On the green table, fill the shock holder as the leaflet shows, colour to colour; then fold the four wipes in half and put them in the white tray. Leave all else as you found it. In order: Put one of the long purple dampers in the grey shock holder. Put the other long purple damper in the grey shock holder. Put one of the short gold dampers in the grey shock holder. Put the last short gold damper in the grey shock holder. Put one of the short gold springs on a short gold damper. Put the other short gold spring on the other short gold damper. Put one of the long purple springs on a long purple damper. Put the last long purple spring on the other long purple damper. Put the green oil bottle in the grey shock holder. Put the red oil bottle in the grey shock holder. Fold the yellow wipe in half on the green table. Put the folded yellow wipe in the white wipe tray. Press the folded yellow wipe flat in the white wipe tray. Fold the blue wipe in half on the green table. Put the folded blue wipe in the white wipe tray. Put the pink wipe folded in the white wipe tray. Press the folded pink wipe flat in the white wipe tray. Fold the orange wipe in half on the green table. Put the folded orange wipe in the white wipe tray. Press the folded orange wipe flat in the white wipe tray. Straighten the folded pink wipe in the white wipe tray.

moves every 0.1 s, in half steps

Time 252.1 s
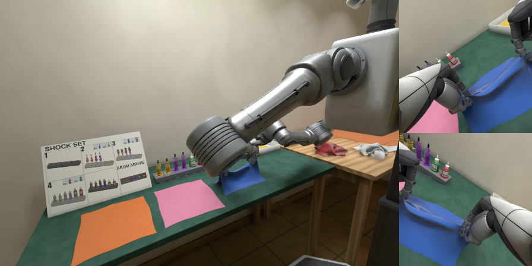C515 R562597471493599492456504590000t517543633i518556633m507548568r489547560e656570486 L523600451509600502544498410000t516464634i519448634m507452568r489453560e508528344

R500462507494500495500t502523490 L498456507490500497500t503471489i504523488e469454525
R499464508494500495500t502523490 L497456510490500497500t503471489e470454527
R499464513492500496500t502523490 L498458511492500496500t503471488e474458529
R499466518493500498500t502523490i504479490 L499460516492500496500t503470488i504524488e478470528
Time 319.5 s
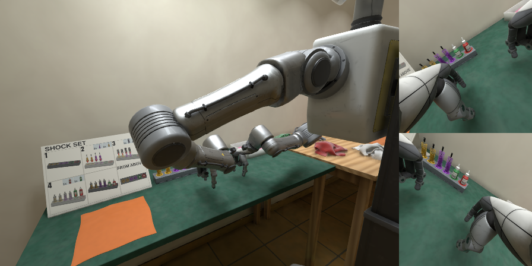C515 R540604458493600495451501587032t513517634i516584635m507547580r489544571e635568478 L503604437508600503549499413038t512486634i516411635m507453581r489456571e477522338

B500555500
B500558500
B500560500
B500562500
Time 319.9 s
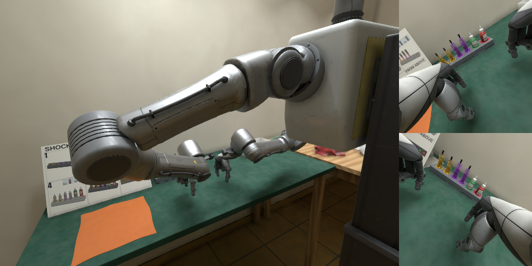C515 R518604447493600495451501587032t513517634i516584635m507547580r489544571e612568466 L480604426508600503549499413038t512486634i516411635m507453581r489456571e454522327

B500563501
B500565501
B500565500
B500564500
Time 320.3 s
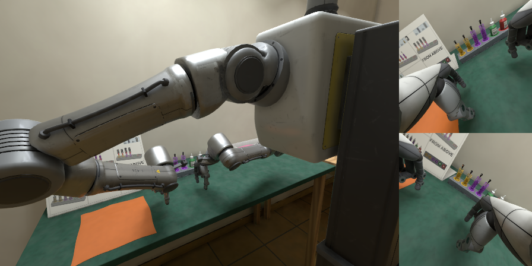C515 R492604434493600495451501587032t513517634i516584635m507547580r489544571e587568454 L455604413508600504549499413038t512486634i516411635m507453581r489456571e429522314

B500563500
B500561500
B500559500
B500557500
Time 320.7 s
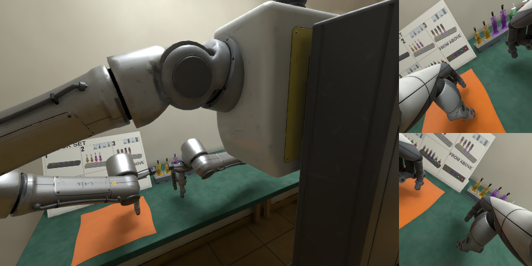C515 R468604421493600495451501587032t513517634i516584635m507547580r489544571e563568441 L431604400508600503549499413038t512486634i516411635m507453581r489456571e405522301

B500554500
B500550500
B500545500
B500541500
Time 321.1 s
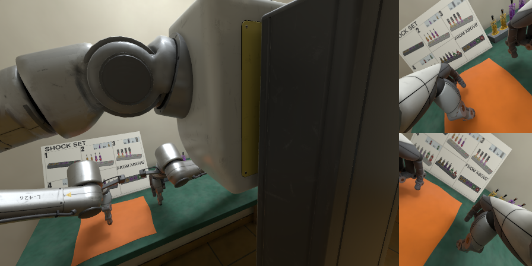C515 R448604411493600495451501587032t513517634i516584635m507547580r489544571e543568431 L411604390508600504549499413038t512486634i516411635m507453581r489456571e385522291

B500536500
B500530500
B500525501
B500519501
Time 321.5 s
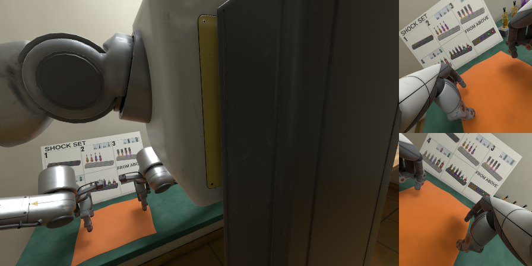C515 R436604405493600495451501587032t513517634i516584635m507547580r489544571e531568425 L399604384508600504549499413038t512486634i516411635m507453581r489456571e373522285

B500513500
B500507499
hold
hold
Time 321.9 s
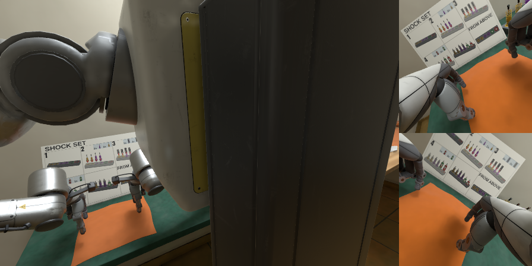C515 R433604403493600495451501587032t513517634i516584635m507547580r489544571e528568423 L395604382508600504549499413038t512486634i516411635m507453581r489456571e370522283

hold
hold
hold
R503504500t499496500i500504500 L503504500
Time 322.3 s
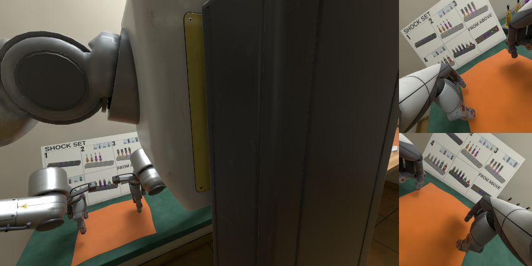C515 R433604403493600495451501587032t513517634i516584635m507547580r489544571e528568423 L396604382508600504549499413038t512486634i516411635m507453581r489456571e370522283

R504508502 L504508502
R504512502500502500500 L504512505500502500500
R504514502 L504514505
R504516502500502500500 L501516504501502502500
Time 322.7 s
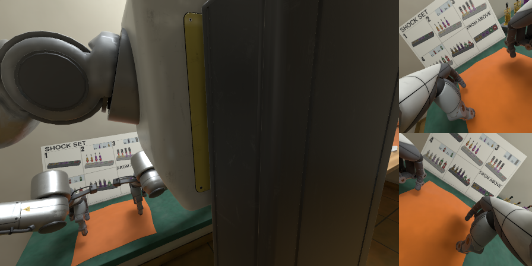C515 R433607404493600495452501588038t512514634i516588635m507547580r489544571e529569422 L396607383508600503548499412038t512486634i516411635m507453581r489456571e370524284

R504518502 L501516504
R504516502501502502500 L502516503
R504514502 L504514502500502500500
R504512502500502500500 L502510503
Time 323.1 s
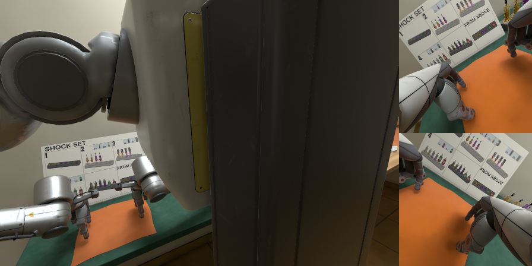C515 R434611404493600495453501588038t512514634i516588635m507547580r489544571e530570422 L396611384508600504547500412038t512486634i516411635m507453581r489456571e371528284

R503508500 L502508503
hold
hold
R503498500
hold
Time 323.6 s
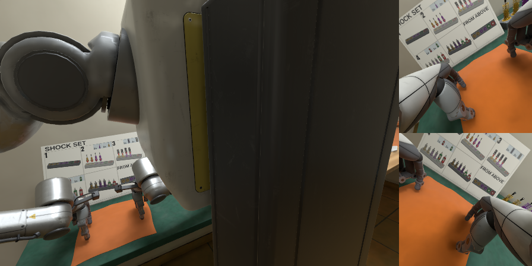C515 R434612405493600495453501588038t512514634i516588635m507547580r489544571e530570421 L396612384508600504547500412038t512486634i516411635m507453581r489456571e372529285

L502498499
R502502499 L502502499
R503508500 L503506500
R503510500 L503508500
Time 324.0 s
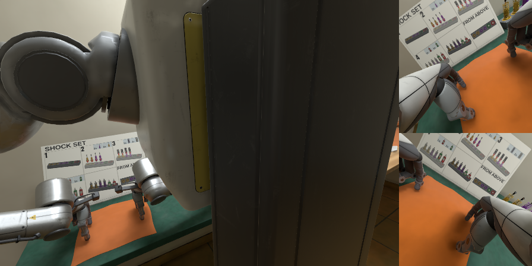C515 R434613405493600495453501588038t512514634i516588635m507547580r489544571e530570421 L396613385508600504547500412038t512486634i516411635m507453581r489456571e372529285

R504508499 L503508500
R504508499 L502508499503500500500
R503506500e498496504 L502506499
Ri500501500 L502504499500500500500
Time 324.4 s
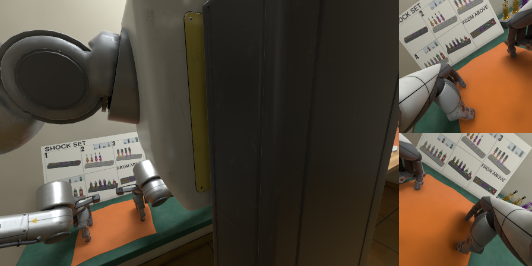C515 R434614405493600496453500588038t512513634i516588635m507547580r489544571e531570421 L396615385508600505547500412038t513486634i516411635m507453581r489456571e373531284

hold
Lt500501499
hold
Ri500498501 Lt501496500i500502501
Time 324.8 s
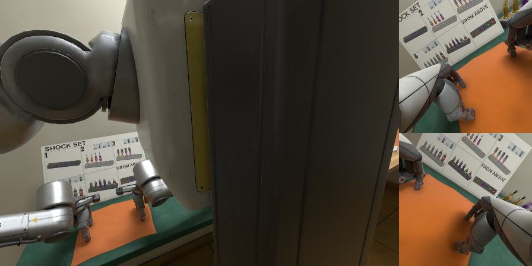C515 R434614405493600496453500588038t512513634i516588635m507547580r489544571e530570421 L396615385508600504547500412039t512487634i516412635m507453581r489456571e373531285

Rt501503500i500495500 Li500505501
hold
Lt500497500i500505500
Ri500495500
Ri500499500
L503504498t500502500
hold
Lt500497500
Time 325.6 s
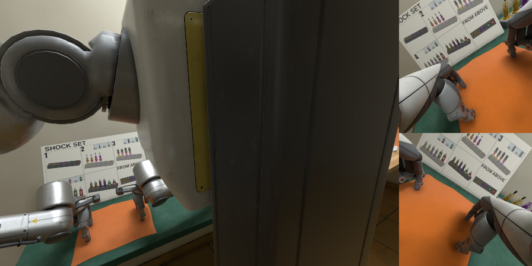C515 R434614405493600496453500588037t513514634i516587635m507547580r489544571e530570421 L396615385508600505547501412039t512488634i516413636m507453581r489456571e373531284

Lt501485499i502515498m500500497r500500497
Lt502474496i503526495
Ri500499500 Lt502470494i503529493m500500496r500500497
Lt502469494i502522494m500500497r500500497
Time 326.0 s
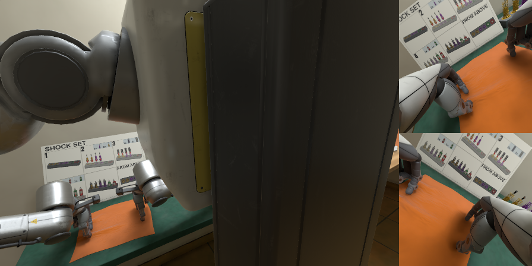C515 R434614405493600496453500588037t513514634i516588635m507547580r489544571e530570421 L396615384508600504547500412002t516465631i519440630m507453577r489456568e373531284

Rt500503500i500499500 Lt501480495i502515496m500500497r500500497
Lt497515505i497485506m500500504r500500503
Lt498511504i498488505
Lt499499501i500501501m500500502r500500502
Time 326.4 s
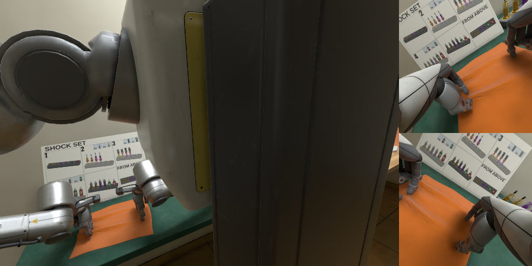C515 R434614405493600496453500588037t513514634i516588635m507547580r489544571e530570421 L396615385508600504547500412006t516466633i517435634m507453580r489456570e373531284

Lt501484494i503518493m500500497r500500497
Rt500498500 Lt501479493i503522491r500500497
Rt500509499i501489499m500500499r500500499 Lt501482493i502515493m500500497r500500497
Rt501520497i502478497m500500497r500500497 Lt501484494m500500497r500500497
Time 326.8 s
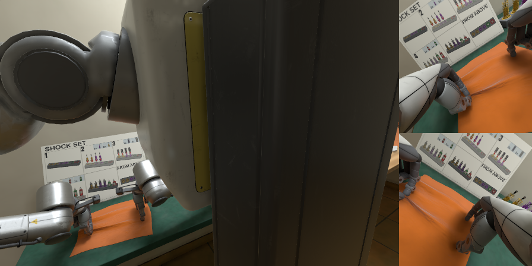C515 R434615405493600496453500588034t513516634i516586635m507547579r489544571e530570421 L396615385508600504547500412000t517459631i518444631m507453576r489456567e373531284

Rt502529494i503470494m500500496 Lt501483493i503515493m500500497
Rt502527494i503473494r500500497 Lt501483493i503516493m500500497r500499497
Rt501522494i502482495m500500497r500500497 Lt501482493i503517493m500500497r500499497
Rt500514496i501489497m500500497r500500497 Lt501482493m500500497
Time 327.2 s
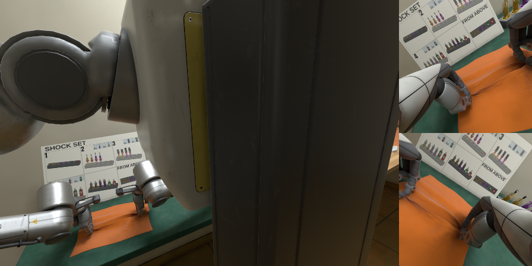C515 R434615405493600495453501588000t518542629i519558630m507547575r489544567e531570421 L396615385508600504547500412000t517459631i519444632m507452572r489455563e373531284

Rt500512497i501489497m500500497r500500497 Lt501481493i502518492m500500497r500499498
Rt500513496i502488496m500500497r500500497 Lt501480492m500500497r500499498
Rt500514495i502488495m500500497r500501497 Lt501479492i502519491m500499497
Rt500514495i502488495m500500497r500501497 Lt502479492r500499499
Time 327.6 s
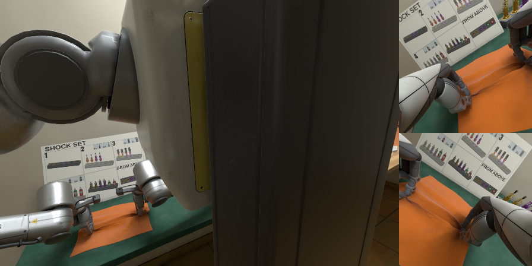C515 R434615405493600495453501588000t517542631i519558631m507547571r489544563e530570421 L396615385508600504547500412000t517459632i520444633m507452568r489454561e373531284

Rt500514495m500500497 Lt502479492
Rt500514494i501487494m500501498r500501498 Lt502478491i502520490
Rt501515494i502486494m500501498 Lt502478491
Rt500516494i502485494m500501499r499501499 Lt502478491
Rt501516494m500501499r499501499 Lt502478491i503521490
Rt501517493i502483493 Lt502478491
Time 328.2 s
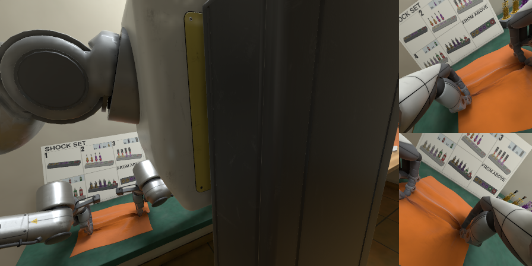C515 R434615405493600495453501588000t517542631i518558632m507548568r489546560e530570421 L396615385508600504547500412000t517458632i519444633m507451567r489454560e373531284

Rt501519493i503482493 Lt502478491
Rt501519492i503482492 Lt502477491i504521490
Rt501520492 Lt502477490
Rt502521492i500481491 Lt502477490i504522489
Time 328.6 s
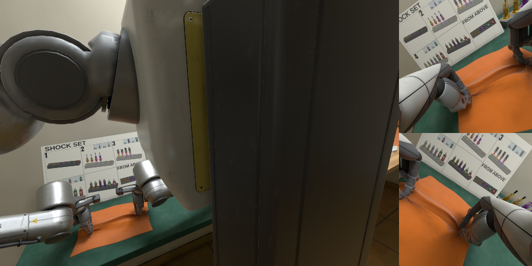C515 R434615405493600495453501588000t518543632i524556633m507549567r488546560e530570421 L396615385508600504547500412000t517458633i518445634m507451567r489454560e373531284

Rt501520492 Lt502477490
Rt501520492 Lt502477490i504523489
Rt502524490i503481491 Lt502477490
Rt503524490i504481491 Lt502477490
Rt503524490 Lt502476490
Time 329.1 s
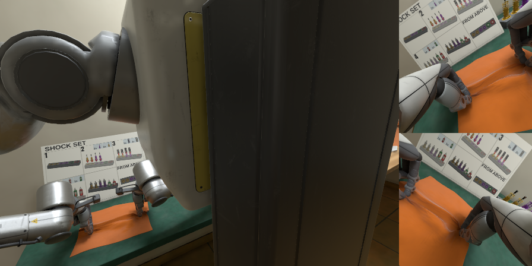C515 R434615405493600495453501588000t517541633i518555633m507549567r488546560e530570421 L396615385508600505547500412000t517458633i519445634m507451567r489454560e373531284

Rt502524490 Lt502476490i504524488
Rt503524490 Lt502476490i504523488
Rt501516494i502489495m500500502r501499503 Lt501484494i502514493m500500502r500501502
Rt499500499i499505500m500497505r501499506 Lt499500499i499497499m500501508r500503506
Rt498489501i498517502m499498512r501497510 Lt498512501i498484501m500500508r500502507
Rt498487501i498519502r500498509 Lt497515501i498482501m500501509r500501506
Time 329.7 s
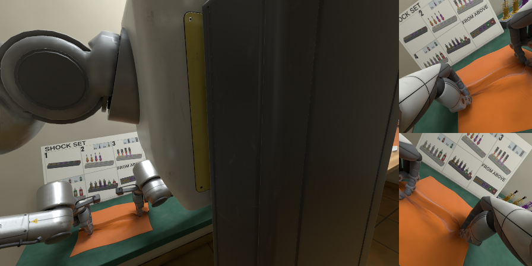C515 R434615405493600495453501588000t517541632i518559633m507546573r489545566e530570421 L396615385508600505547500412000t517459632i518442634m507452574r489456565e373531284

Rt497485502i498517503 Lt497516502i498481502r500500506
Rt498486502i499512502 Lt497514501i498485501m500501504
Rt498489501i498509502 Lt498512501i499488501
Rt498491501i498509502 Li499491501
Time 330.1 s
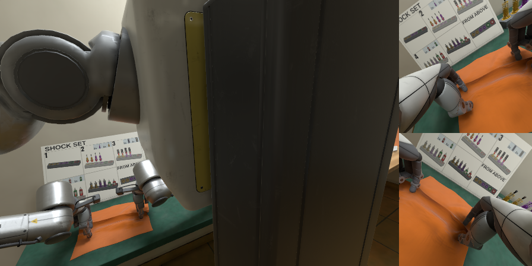C515 R434615405493600495453501588014t515529634i517571635m506547580r489543572e530570421 L396615385508600505547500412016t515471633i516426635m507453580r489456571e373531284

Lt499502501i499495501
Ri498509502 Lt501487498i501510498m500500498r500500498
Lt503476494i503521495m500500496r500500497
Rt500498500i499509501 Lt503470490i504527491r500500497
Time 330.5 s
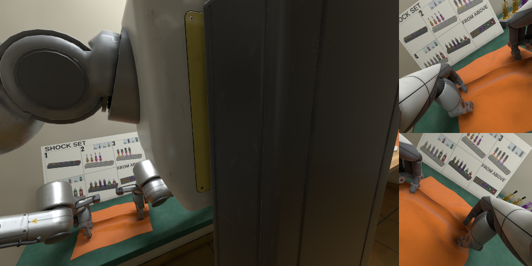C515 R434614404493600495453501588019t514524634i516571636m506547580r489543572e530570421 L396615384508600504547500412007t516466633i517433633m507453578r489456570e373531284

Rt500500501 Lt502476491i503519493m500500497r500500497
Rt500501500 Lt497517504i498486504m500500502r500500503
Rt500502500i499503501 Lt496521505i497483505
Rt501511498i501491498m500500499r500500498 Lt495524505i496481505
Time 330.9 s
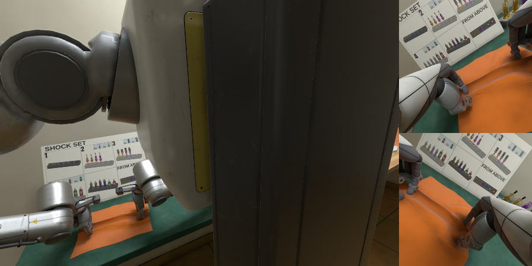C515 R434614405493600495453501588021t514524635i516574636m506547580r489543572e530570421 L396615385508600505547500412004t516464632i518434634m507453578r489456570e373531284

Rt502518496i502483496m500500496r500500497 Lt497515503m499500502
Rt501517496i502482495r500500497 Lt498510502i498489502m499500502
R503500498t500508498i501489497m500500497r500500497 L500500497
R502492499t500502500i500500501m500500497r500500497 L500496497t499507501m500500501
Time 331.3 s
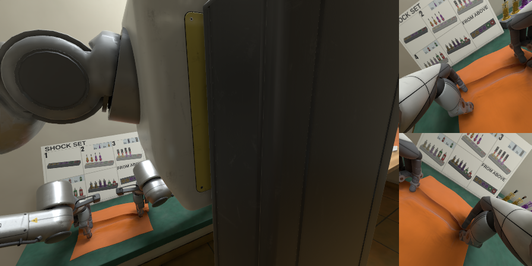C515 R434615405493600495453501588000t517539632i518558632m507547576r489543568e531570421 L396614385508600504547500412019t514474635i516426636m506453580r489456572e373531284

R502486499t499497501i499504502m500500497r500500497 L502490499
R502482499t499496501i499504502m500500497r500500497 L502482499t500499500i499497500
R503480500t498492502i498512502m500500506r500500505 L502480499t501494499i500504499
R503480500t499492502i499512502 L503480500t501493499i501507499
